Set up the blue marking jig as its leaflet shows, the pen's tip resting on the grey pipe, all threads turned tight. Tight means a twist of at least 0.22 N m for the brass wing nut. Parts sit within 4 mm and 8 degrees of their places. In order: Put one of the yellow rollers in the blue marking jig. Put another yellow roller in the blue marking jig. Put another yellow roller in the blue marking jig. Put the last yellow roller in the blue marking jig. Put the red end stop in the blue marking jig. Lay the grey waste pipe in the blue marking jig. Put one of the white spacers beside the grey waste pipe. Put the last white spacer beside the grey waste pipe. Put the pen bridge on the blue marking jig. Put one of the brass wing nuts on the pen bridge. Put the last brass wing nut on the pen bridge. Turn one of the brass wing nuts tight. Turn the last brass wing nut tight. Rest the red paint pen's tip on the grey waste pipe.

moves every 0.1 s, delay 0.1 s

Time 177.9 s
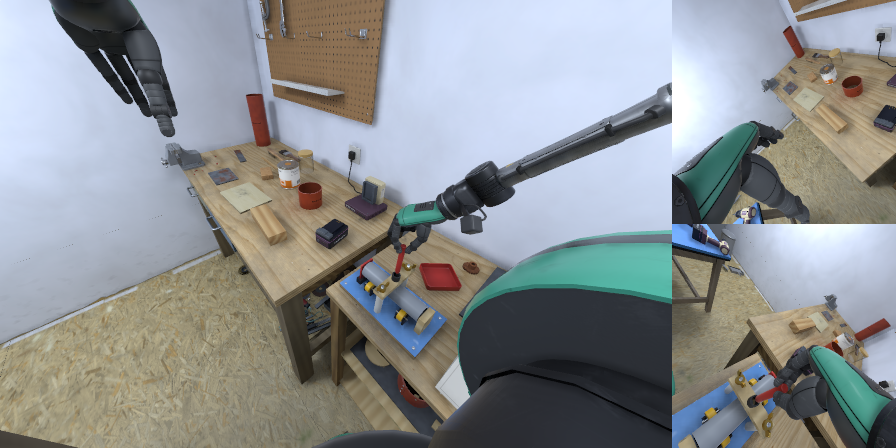C539 R542597346497600501409497542004t515537624i524555625m506558625r490543556l478541551e593488288 L441521335500600499550500413096t515512623i521394624m504394625r487393622l472396602e409520258 E470538

R500507500
R500507500
R500506500t500516494
R500504500
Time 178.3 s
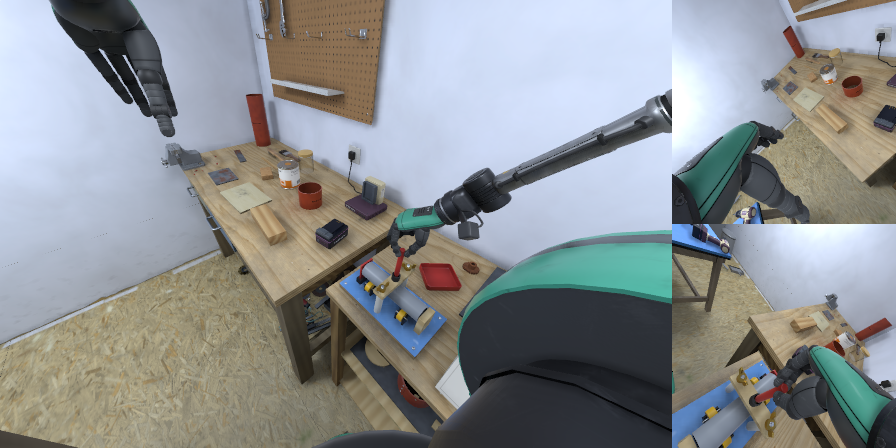C539 R542600346497600501409497542004t515537624i524555625m506558625r490543556l478541551e595490290 L441521335500600499550500413096t515512623i521394624m504394625r487393622l472396602e409520258 E470538

hold
hold
hold
R500509499
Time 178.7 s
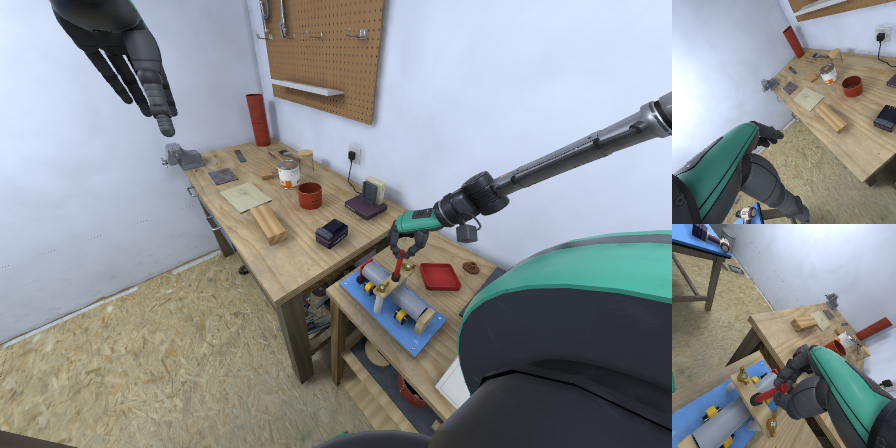C539 R542601346497600501409497542004t515537624i524555625m506558625r490543556l478541551e595491290 L441521335500600499550500413096t515512623i521394624m504394625r487393622l472396602e409520258 E470538

R500517499
R500517500
R500509501501500500500t500512496i499494498m500493497
R500503500t500504499i500498499m500498499
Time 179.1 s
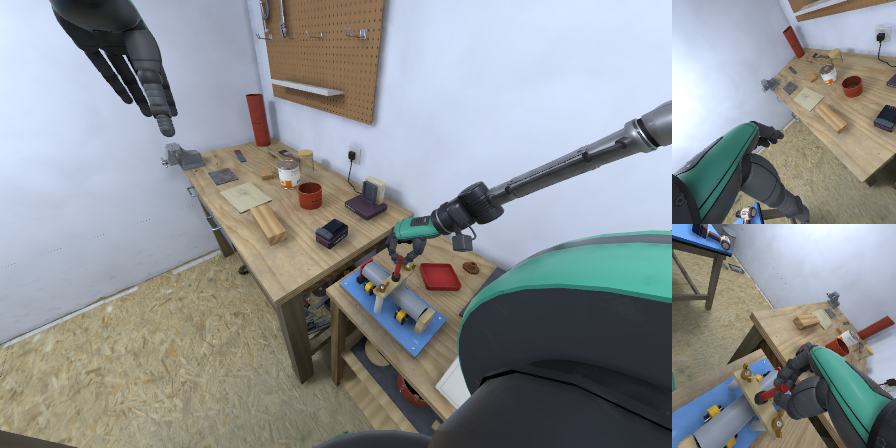C539 R542606346497600501409497542004t515537624i524555625m506558625r490543556l478541551e596495292 L441521335500600499550500413096t515512623i521394624m504394625r487393622l472396602e409520258 E470538

Rt500499500i500501500m500501500
Rt500499500m500501500
Rt500498500i499502500m500502500
R500500500t500498500i500502500m500502500
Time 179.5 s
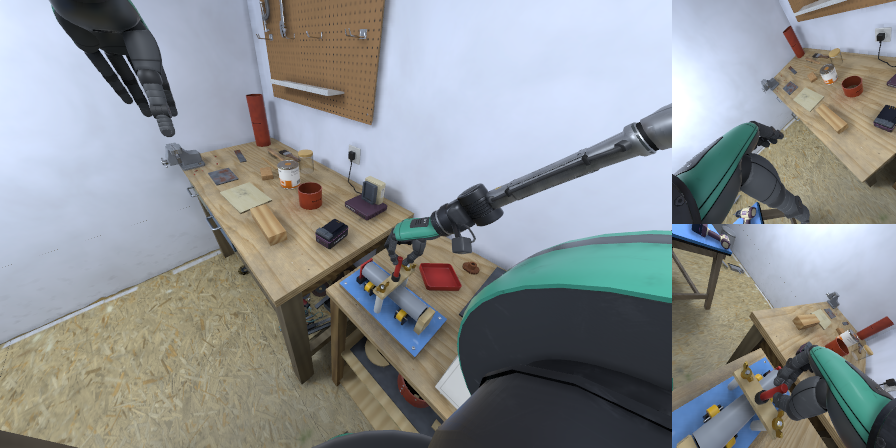C539 R542607346497600502410497542009t515535624i524557625m506560626r490543556l478541551e597495293 L441521335500600499550500413096t515512623i521394624m504394625r487393622l472396602e409520259 E470538

Rt500495500i500507500m500505500r500499501l500499501
Rr500497503l501498503
Rm500502500r500498506l501498505
hold
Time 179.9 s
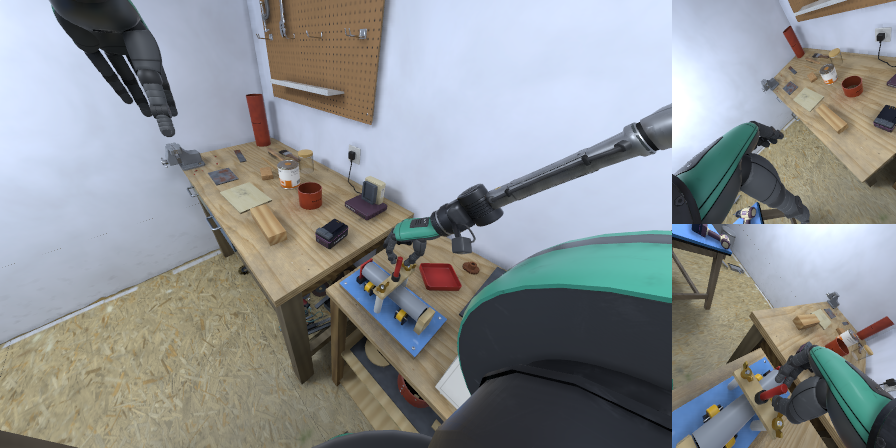C539 R542607346497600502410497542018t515530624i524563625m506564626r490541558l478540553e597495293 L441521335500600499550500413096t515512623i521394624m504394625r487393622l472396602e409520258 E470538

Rr500500503
Rr500500502l500500502
Rr500500502
Rr500500502l500500502
Rr500500502
R500498500t500498500i500502500m500503500r500500502l500500502
R500488500t500492500i500508500m500508500r500500502
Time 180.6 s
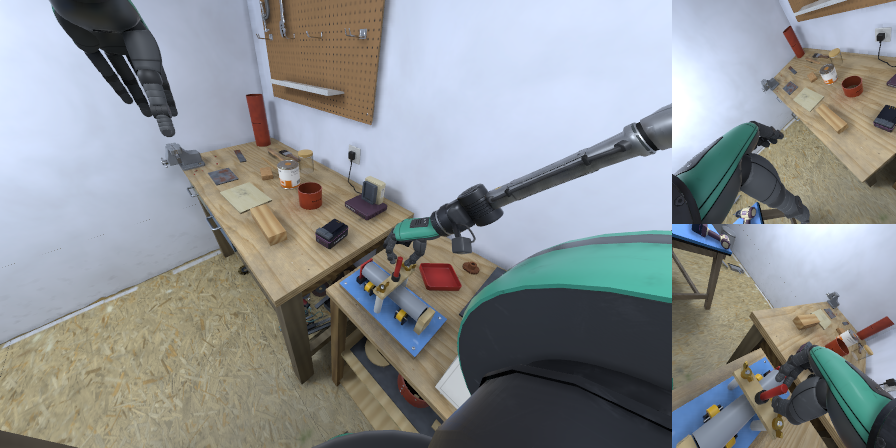C539 R542607346497600502410497542019t515530624i524564625m506564626r490540564l478539558e597495293 L441521335500600499550500413096t515512623i521394624m504394625r487393622l472396602e409520258 E470538

R500478500t500487500i500513500m500513500
R504471501t500487500i500513500m500512500
R509470502i500508500
R518476504
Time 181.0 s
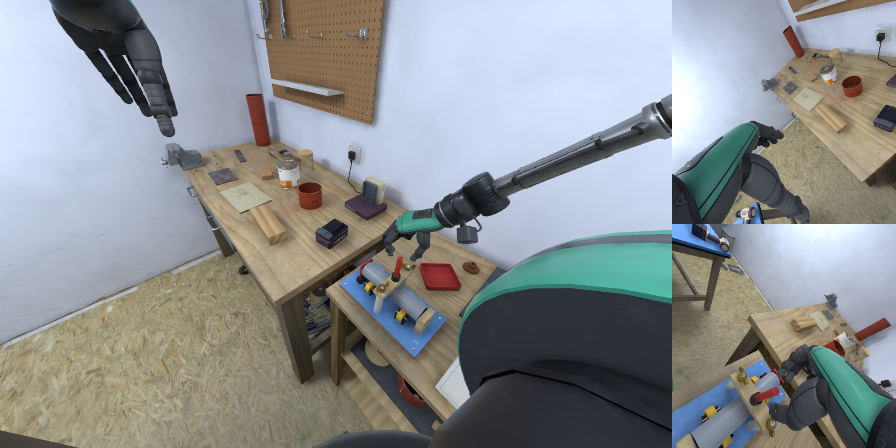C539 R543598346497600502410497542046t515517624i524578626m507577626r490540566l478539559e594487287 L441521335500600499550500413096t515512623i521394624m504394625r487393622l472396602e409520258 E470538

R526485506e503495487
R531491508
R533494508
R533495508
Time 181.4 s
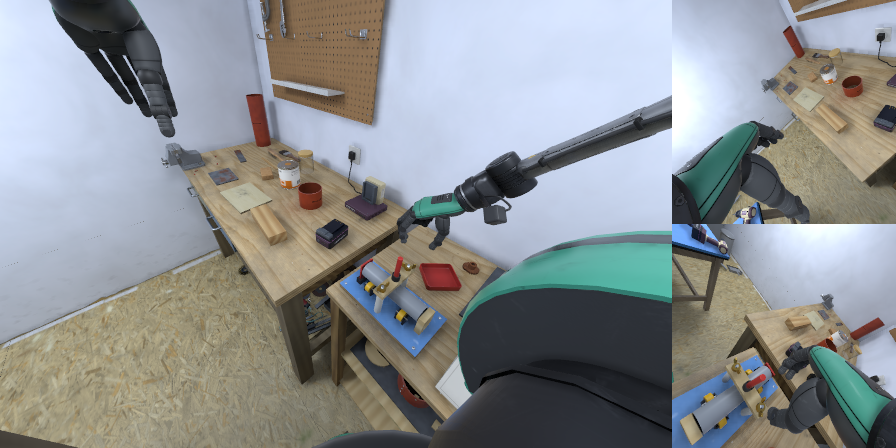C539 R554592349497600502410496542050t515514624i524579626m507579626r490540566l478539559e595487282 L441521335500600499550500413096t515512623i521394624m504394625r487393622l472396602e409520258 E470538

R531495508
R529495506
R525496505
R515497503
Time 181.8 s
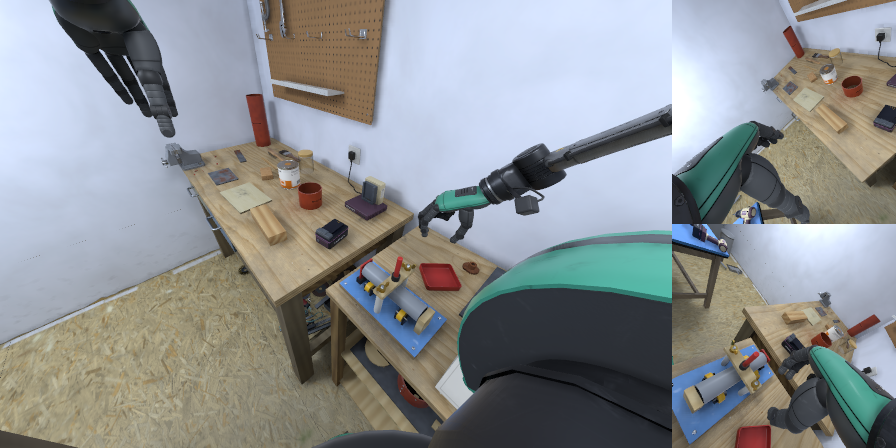C539 R567590352497600502410496542050t515514624i524579626m507579626r490540566l478539559e597488281 L441521335500600499550500413096t515512623i521394624m504394625r487393622l472396602e409520258 E470538

hold
hold
hold
hold
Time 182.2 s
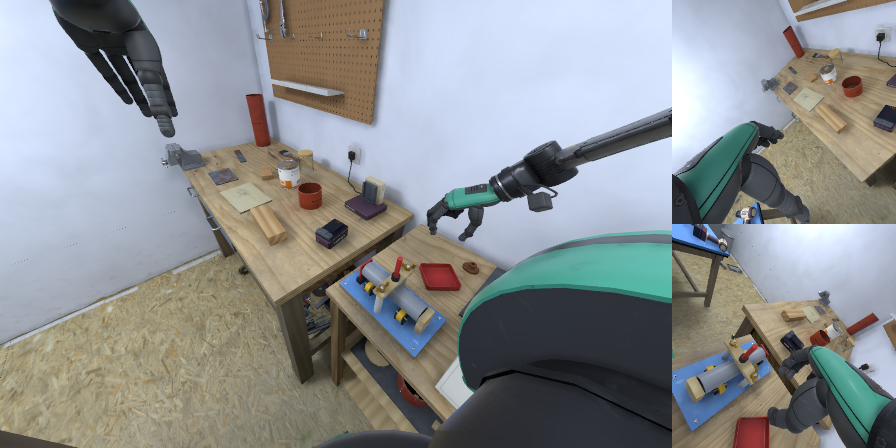C539 R569589352497600502410497542050t515514624i524579626m507579626r490540566l478539559e597488281 L441521335500600499550500413096t515512623i521394624m504394625r487393622l472396602e409520258 E470538

hold
hold
hold
hold
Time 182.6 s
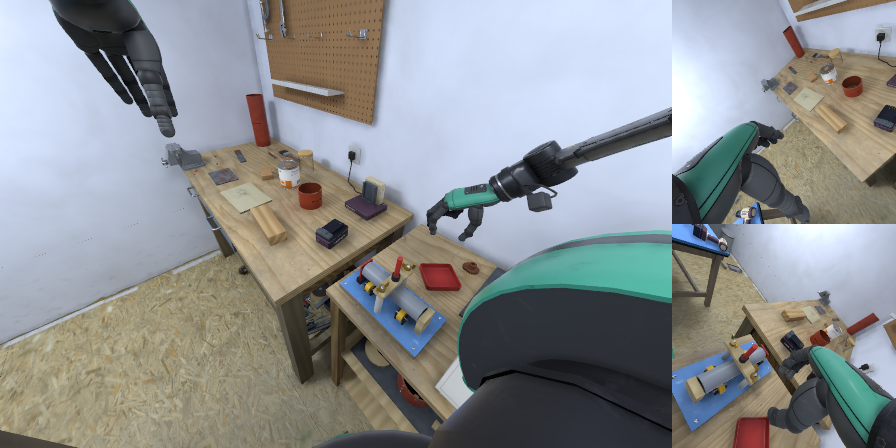C539 R569589352497600502410497542050t515514624i524579626m507579626r490540566l478539559e597488281 L441521335500600499550500413096t515512623i521394624m504394625r487393622l472396602e409520258 E470538

hold
hold
hold
hold
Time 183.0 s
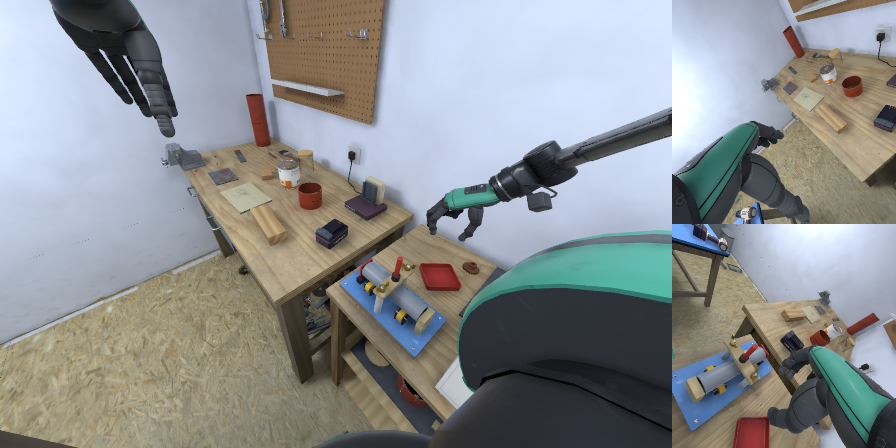C539 R569589352497600502410497542050t515514624i524579626m507579626r490540566l478539559e597488281 L441521335500600499550500413096t515512623i521394624m504394625r487393622l472396602e409520258 E470538

done
